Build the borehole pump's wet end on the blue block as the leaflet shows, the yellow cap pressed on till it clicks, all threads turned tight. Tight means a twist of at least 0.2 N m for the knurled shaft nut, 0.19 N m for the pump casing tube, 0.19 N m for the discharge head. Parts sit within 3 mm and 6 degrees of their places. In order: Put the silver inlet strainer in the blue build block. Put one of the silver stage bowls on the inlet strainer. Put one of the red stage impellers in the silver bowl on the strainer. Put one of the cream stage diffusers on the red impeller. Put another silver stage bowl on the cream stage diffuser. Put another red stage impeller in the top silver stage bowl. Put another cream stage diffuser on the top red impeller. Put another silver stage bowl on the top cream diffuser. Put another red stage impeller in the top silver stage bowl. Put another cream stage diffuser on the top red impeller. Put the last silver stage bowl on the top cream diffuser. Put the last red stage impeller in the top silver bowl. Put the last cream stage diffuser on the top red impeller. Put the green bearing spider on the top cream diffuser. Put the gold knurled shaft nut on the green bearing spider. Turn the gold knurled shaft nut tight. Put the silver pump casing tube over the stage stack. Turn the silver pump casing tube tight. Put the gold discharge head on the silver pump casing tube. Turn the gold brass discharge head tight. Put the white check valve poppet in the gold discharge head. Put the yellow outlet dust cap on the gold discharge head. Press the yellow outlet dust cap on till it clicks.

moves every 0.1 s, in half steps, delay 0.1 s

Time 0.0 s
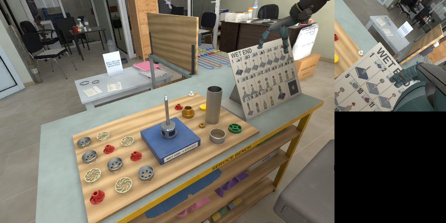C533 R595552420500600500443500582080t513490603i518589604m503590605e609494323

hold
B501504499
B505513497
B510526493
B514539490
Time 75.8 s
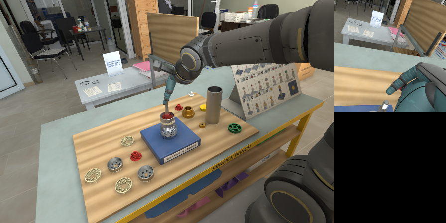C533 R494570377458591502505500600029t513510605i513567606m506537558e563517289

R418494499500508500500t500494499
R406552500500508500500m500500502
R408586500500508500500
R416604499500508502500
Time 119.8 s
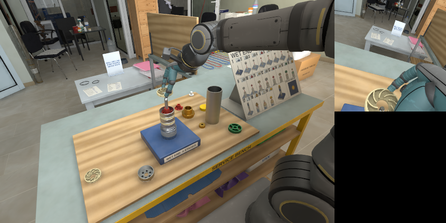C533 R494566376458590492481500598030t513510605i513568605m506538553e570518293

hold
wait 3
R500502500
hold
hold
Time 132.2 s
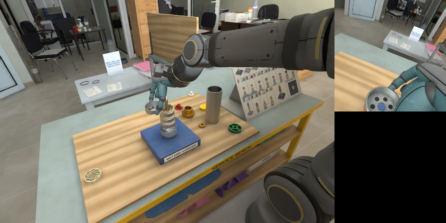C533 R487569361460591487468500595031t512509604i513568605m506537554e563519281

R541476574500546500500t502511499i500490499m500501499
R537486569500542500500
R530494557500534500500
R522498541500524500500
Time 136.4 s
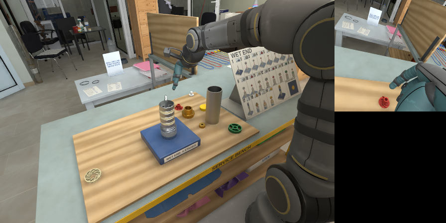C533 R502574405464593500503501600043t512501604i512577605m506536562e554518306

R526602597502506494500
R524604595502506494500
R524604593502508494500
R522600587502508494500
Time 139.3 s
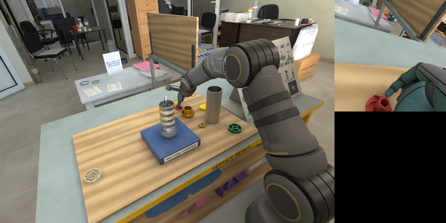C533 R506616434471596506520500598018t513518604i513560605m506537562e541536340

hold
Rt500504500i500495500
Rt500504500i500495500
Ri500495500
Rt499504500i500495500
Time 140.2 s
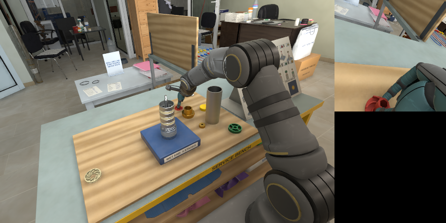C533 R506616434472596506520500598006t512525604i513550606m506537562e541536340

Rt501509497i501491496m500500497
hold
Rt501510497i501491497m500500497
Rm500500497
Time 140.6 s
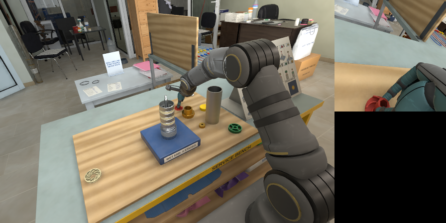C533 R506616434472596506520500598004t513525604i513548605m506537560e541536340

hold
Rt501509498m500500497
hold
hold
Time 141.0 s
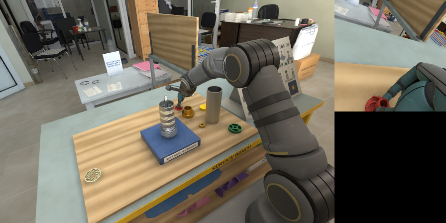C533 R506616434472596506520500598004t513526604i513549605m506537556e541536340

R500480500m500500498
R500454496e518484489
R497420486500498500500
R495396472500496500500m500501498
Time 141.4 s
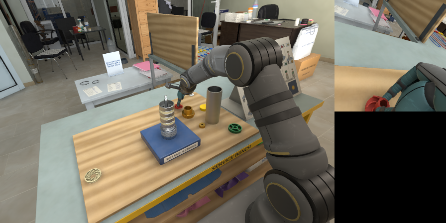C533 R506613434472596506520500598004t513526604i513549605m506537554e542535339

R490382452500492500500
R488380438500490500500
R487380428500490500500
R487382426500490500500
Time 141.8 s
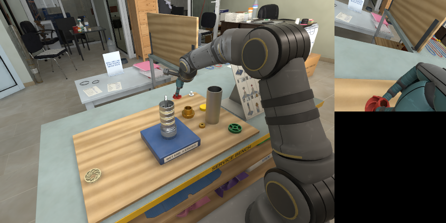C533 R505594427471596505516500599005t513526604i513549605m506538553e546528331

R485384421498490500500
R483388417498488500500
R480398407498488500500
R478410397498488500500
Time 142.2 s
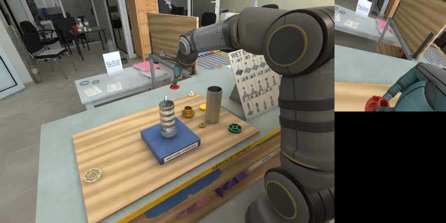C533 R502576414471596503511500599005t513526604i513549605m506538553e550521318

R477428385498488500500
R475444377500488500500
R475464373500488500500
R477482375500488500500
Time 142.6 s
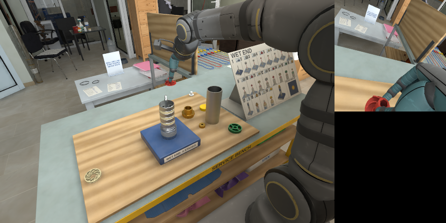C533 R498564395471596502504500600005t513526604i513549605m506538553e554517303

R480494393498490500500
R485500419
R490502452498496500500
hold
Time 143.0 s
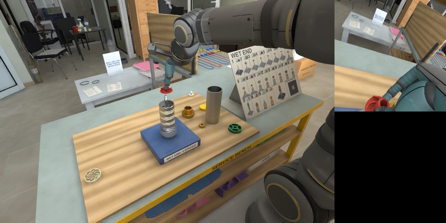C533 R495563378471596500499500600005t513526604i513549605m506538553e558517290

hold
hold
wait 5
R500504504
R500508502500498500500
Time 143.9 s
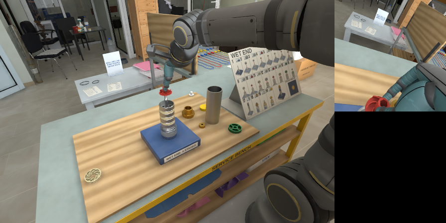C533 R495563376470596499498500600005t513526604i513549605m506538553e559517288

R500516502t502510497
R500524502
R500532502
R500538502
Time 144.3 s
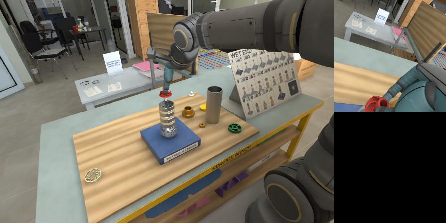C533 R494565377471596499498500600005t513526604i513549605m506538553e559517288

R500542502
R500546502
R502546502
R502542502
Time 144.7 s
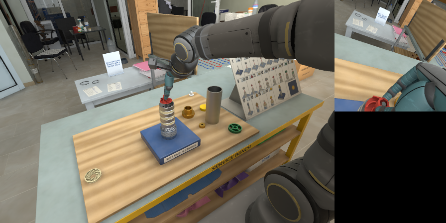C533 R494571377470596499498500600005t513526604i513549605m506538553e558517289

R500528502
R500516502
hold
hold
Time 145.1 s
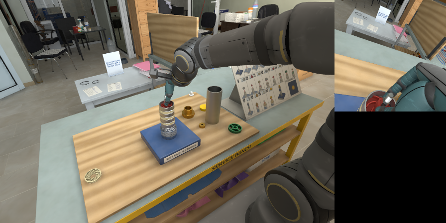C533 R494577377470596499497500600005t513526604i513549605m506538553e558517290

hold
Rt501507498i501494498
R500498502t500502499i500498499
R500494502t500499500i500501500
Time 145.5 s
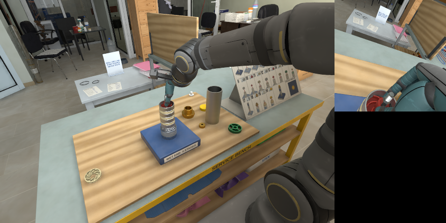C533 R494577377471596499497500600005t513526604i513549605m506538553e558517290

R500486502t500499500i500501500
R502470502t500498500i500502500
R500454500t500498500i499502500
R490428496t500494500i499507500m500500501
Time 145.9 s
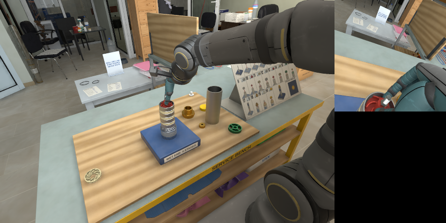C533 R495574377471596499498500600008t513523604i513551605m506538553e558517289

R475414487500498500500t500490500i500513500m500499505
R447434468498494502500t500485500i500517500m500499504
R420470449498488504500t500482500i500519500m500499506
R401512438498484506500t500486500i500515500m499499505
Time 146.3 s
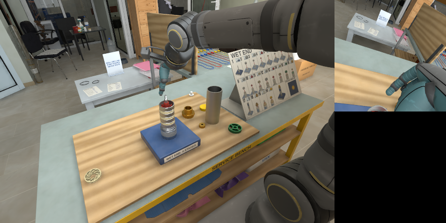C533 R490563374470595499496500600026t513512604i513565605m506537557e559517289

R395538436498482508500t500492500
R397558436498482508500i500504500m500500503
R401572438498484508500
R408580442498484508500m500500501
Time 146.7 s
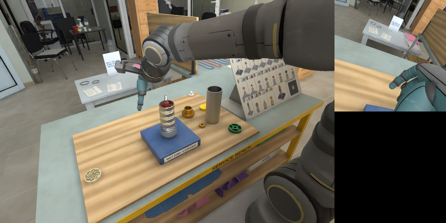C533 R473569363467594495486500599043t513501604i513577605m505537562e556517291

R412588444498486508500
R416592445498486506500
R416596447498486506500
R418598449498484508500
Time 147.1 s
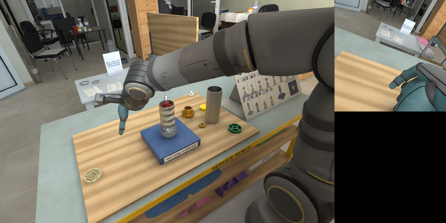C533 R458583354465593492479500598043t513501604i513577605m505537562e552517299

R418598449498484508500
R420596449498484508500
R424592451498486508500
R438578460498488506500
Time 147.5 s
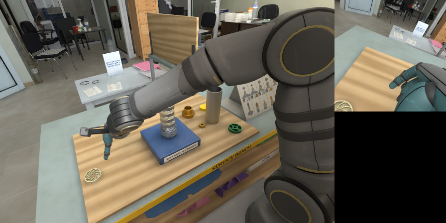C533 R445599346462592488470500596043t513501604i513577605m505537562e542520310

R453558470
R473534483
R488516492500498502500
hold
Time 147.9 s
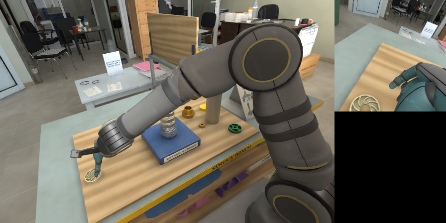C533 R437608341461591486466500594043t513501604i513577605m505537562e533525316

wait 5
R502498502
hold
hold
R494510500
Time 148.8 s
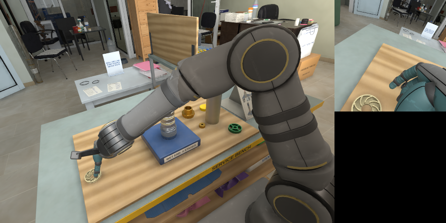C533 R437608341460591486466500594043t513501604i513577605m505537562e533525316

R488524498
R480540499
R478550497
R478550499
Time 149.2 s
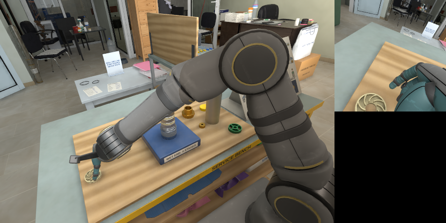C533 R435612340461591486466500594043t513501604i513577605m505537562e530526317

R480542499
R488528500
hold
hold
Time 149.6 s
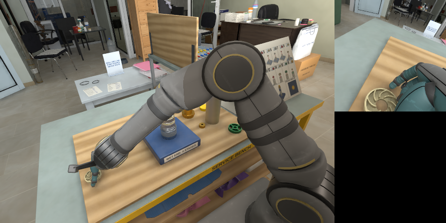C533 R432619340461591486466500594043t513501604i513577605m505537562e525530319

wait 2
Rt500505500i500495500
Rt500511500i500489500
Rt500512500i500489500
Rt499501500i500499500
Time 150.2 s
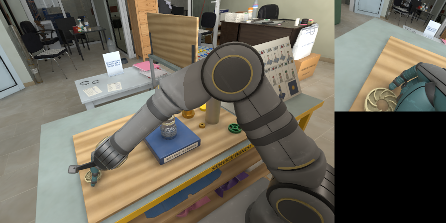C533 R432619340460591486466500594038t513504604i513573606m505537562e524531319

Rt500504500i501496500m500500499
Rt500508499i501492499m500500497
hold
Rt500511499i500491499m500500497
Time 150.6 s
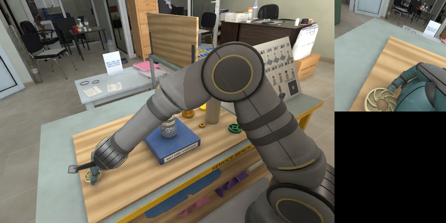C533 R432619340460591486466500594031t513509605i513569605m505537561e524531319

Rt500511499i500491499m500500497
Rt500512499i500490499
Rm500500497
hold
R500496502
R502478502t500511499m500500498
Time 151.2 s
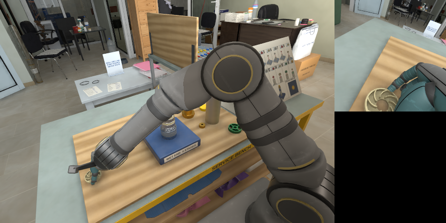C533 R432619340460591486466500594030t513510604i513568605m505537556e524531319

R504456502
R516422509e546470492
R531398519m500501498
R549386530
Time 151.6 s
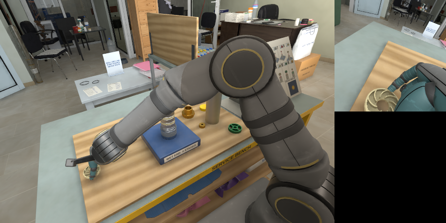C533 R433612341460591486466500594030t513510604i512568605m505537554e527528318

R564384537
R574388541
R576388545
R578390547
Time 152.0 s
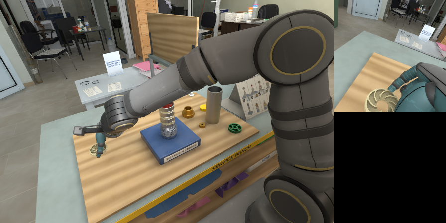C533 R443593346460591486466500594030t513510604i512568605m505538553e541521313

R580394547
R586402551
R592410552500500500500
R600422558
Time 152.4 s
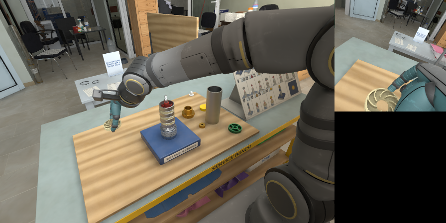C533 R456577354461591486467500594030t513510604i512568605m505538552e551517300

R606434560
R613452566
R617468567
R619484571
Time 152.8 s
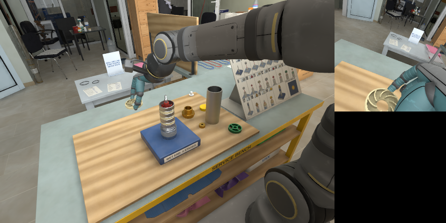C533 R471567363460591486467500594030t513510604i512568605m505538552e556517290

R615496567
R596502558
R574504543
R545502528
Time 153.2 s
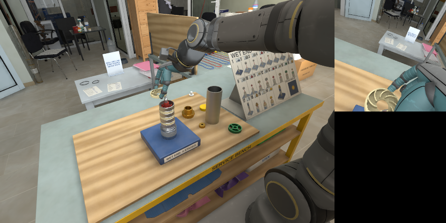C533 R491565374460590486466500594030t513510604i512568605m505538552e559517289

hold
hold
hold
hold
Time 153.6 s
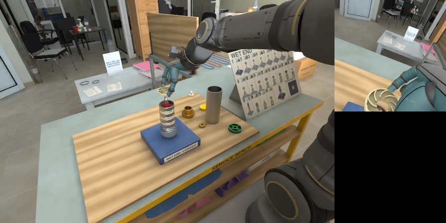C533 R495566376460591486466500594030t513510604i512568605m505538552e559517289

hold
hold
hold
R500502500
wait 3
R498502502
R496508502
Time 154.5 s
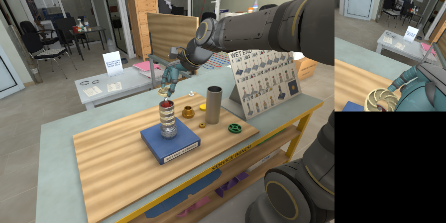C533 R495566376460591486467500594030t513510604i512568605m505538552e559517289

R496520502
R498532500
R500540500
R502540502
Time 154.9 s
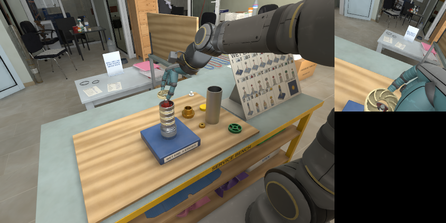C533 R494569376460591486467500594030t513510604i512568605m505538552e559517290

R502528502
hold
hold
hold
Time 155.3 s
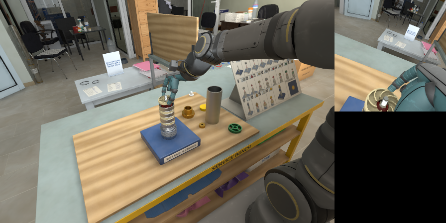C533 R494574376460591486467500594030t513510604i512568605m505538552e559517290

hold
R500502502
hold
R500504500
R500506500
R500508500
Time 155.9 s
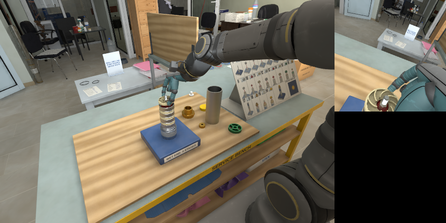C533 R494574376460591486467500594030t513510604i512568605m505538552e559517291

R500510502
R500510502
R500510502
R500508502
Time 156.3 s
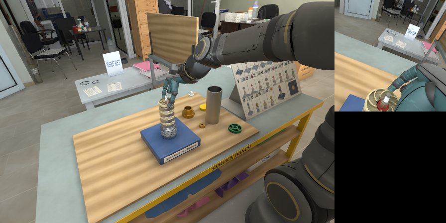C533 R494576376460591486467500594030t513510604i512568605m505538552e559517291

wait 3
Rt500508500i501493500
R500498502t500503500i500498500
Rt500499500i500501500
R500496502t500498500i500501500
R500492502t500498500i500501500
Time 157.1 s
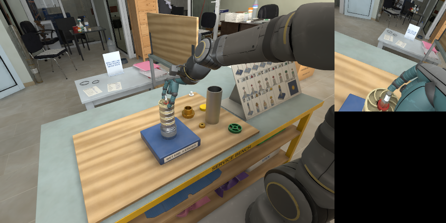C533 R494576376460591486467500594031t513509604i512569605m505538552e559517291

R500484500t500498500i500502500
R500466500t500495500i500506500m500500502
R504448502t500493500i500507500m500499505
R522428505498502500500m500498506
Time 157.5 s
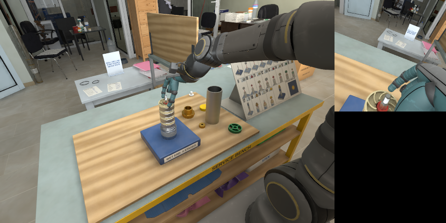C533 R494574376460591486467500594035t513506604i512572605m505538553e559517291

R548420508498506500500t500497500m500499506
R583446513500510500500m500500505
R609484516500514500500
R625522519500516500500
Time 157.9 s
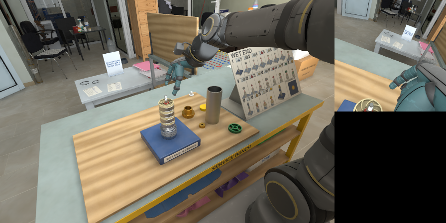C533 R500563377460591487469500595043t513501604i512577605m505536560e560517287

R629544519500516500500m500500501
R627558519500516500500m500500501
R623570517500516500500
R617578517500516498500
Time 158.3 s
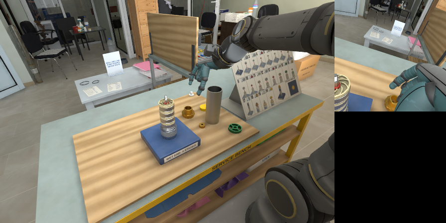C533 R520568380458590491477500597043t513501604i512577605m505536562e562518283

R613586515498514498500
R609592516498514498500
R607594516500514498500
R605596516500516498500
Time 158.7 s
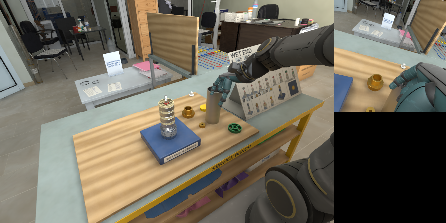C533 R539581382458590494485500599043t513501604i512577605m505536562e564518285

R603596516500516498500
R603596514500516498500
R599592514500514498500
R583576513500512498500
